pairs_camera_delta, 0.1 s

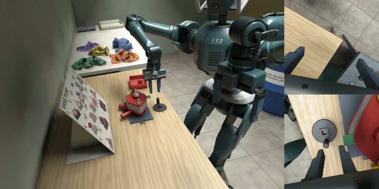R 67 -22 1086, 6 86 50, -97 17 -17, 31. L 257 35 577, 8 87 49, 50 39 -77, 110. Base. Camera 624, -8 -87 -49

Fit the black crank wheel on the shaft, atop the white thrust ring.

R: position x=+16 y=+25 z=+21 rotation rx=-0.1 ry=+0.1 rz=-0.1 | L: position x=+0 y=+0 z=+0 | base forward=+0 left=+0 turn_left=+0.0
